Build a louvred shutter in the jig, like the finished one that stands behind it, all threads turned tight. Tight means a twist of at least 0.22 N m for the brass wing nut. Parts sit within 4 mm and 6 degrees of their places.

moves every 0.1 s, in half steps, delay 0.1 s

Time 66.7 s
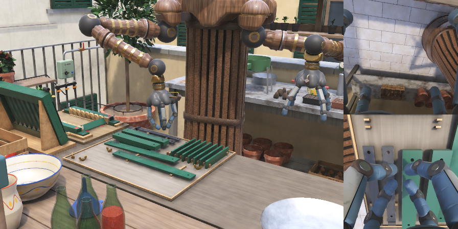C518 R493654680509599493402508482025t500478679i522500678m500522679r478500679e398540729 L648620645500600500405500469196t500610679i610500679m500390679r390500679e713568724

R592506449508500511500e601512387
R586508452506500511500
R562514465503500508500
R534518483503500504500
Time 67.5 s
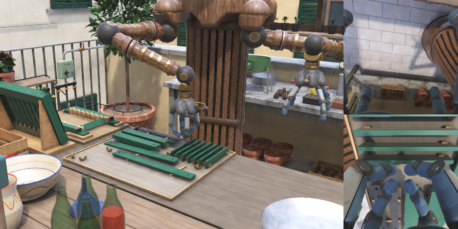C518 R515659667500600501401500483025t500477679i522500678m500522679r478500679e426546700 L648620645500600500405500469196t500610679i610500679m500390679r390500679e713568724

R502500502
R508510499
R513522494498500498500e516514488
R510530497
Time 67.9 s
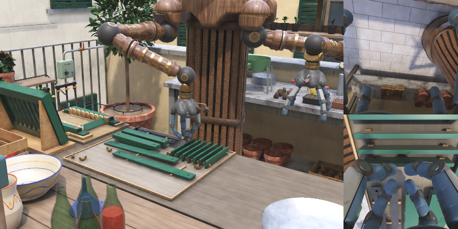C518 R517660666500600500401500483025t500477679i522500678m500522679r478500679e426547699 L648620645500600500405500469196t500610679i610500679m500390679r390500679e713568724

R502532502
R498530502
R499524504
R499516504
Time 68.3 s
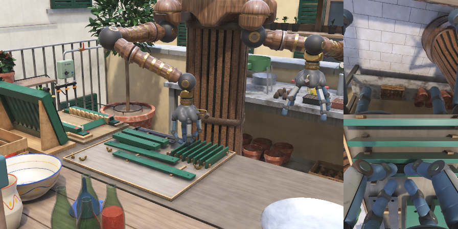C518 R518667666500600500401500483025t500477679i522500678m500522679r478500679e428552698 L648620645500600500405500469196t500610679i610500679m500390679r390500679e713568724

R500510502
R500506502
Ri502499501
hold
